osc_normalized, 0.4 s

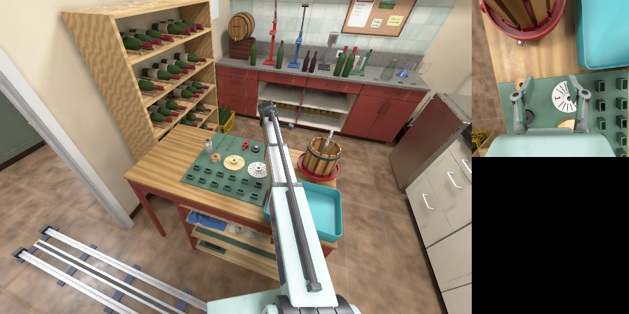R 764 -190 167, -22 -35 -91, -83 55 -1, 60. Base. Camera 37 157 828, 72 -11 -69, -15 -99 0

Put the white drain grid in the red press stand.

[-0.021, 0.477, -0.392, -0.164, 0.078, 0.246, -0.26, 0.000, 0.000, 0.000]
